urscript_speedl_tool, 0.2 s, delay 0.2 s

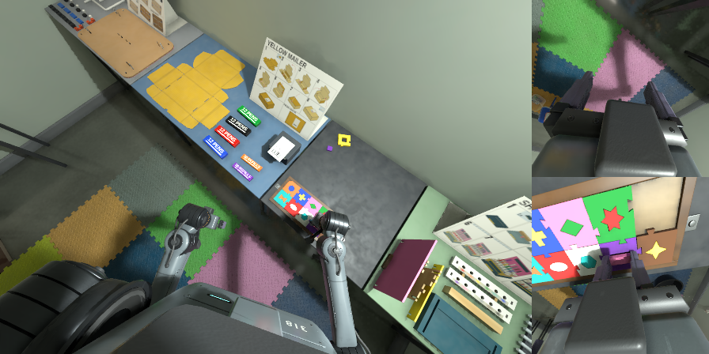R 222 797 39, 0 100 0, 74 0 -67, 36. L -228 776 58, 0 100 0, 96 0 -29, 94. Base. Camera 835, 0 95 31, 100 0 0

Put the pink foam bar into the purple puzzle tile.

speedl(in_tool([-0.004, 0.003, 0.010, 0.00, 0.00, -0.04]), a=5) # right
rq_move(184) # right
speedl(in_tool([0.000, 0.000, 0.000, 0.00, 0.00, 0.00]), a=5) # left
rq_move(0) # left
set_base([0.000, 0.000, 0.00])
